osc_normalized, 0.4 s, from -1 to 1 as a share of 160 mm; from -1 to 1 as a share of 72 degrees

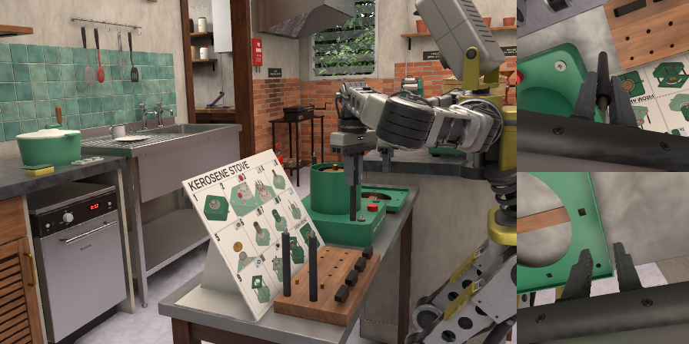R 343 -349 867, 0 0 -100, -1 -100 0, 26. L 311 258 958, 0 0 -100, 52 86 0, 15. Base. Camera 35 1324 1207, 44 -87 -20, -90 -44 -4

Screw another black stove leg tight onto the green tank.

[0.000, 0.000, 0.000, 0.000, 0.000, 0.000, 0.53, 0.006, -0.442, 0.036, -0.002, 0.002, 0.236, 1.00, 0.000, 0.000, 0.000]
